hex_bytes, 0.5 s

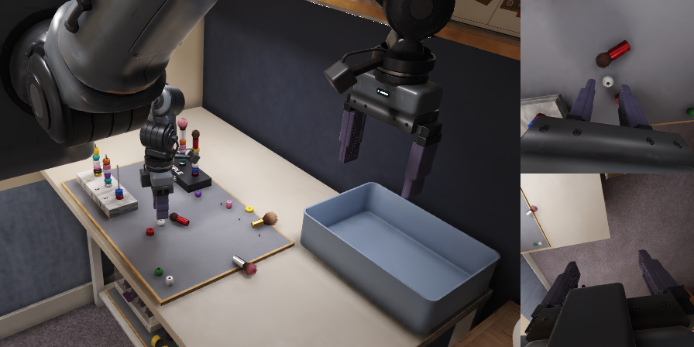R 176 306 573, 0 100 0, 63 0 -78, 94. L -196 732 1077, 0 100 1, 32 1 -95, 38. Base. Camera 792, 4 49 87, 100 -7 0

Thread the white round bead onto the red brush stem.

80080080080080080000080481C8F37E07E77FE99D800800800
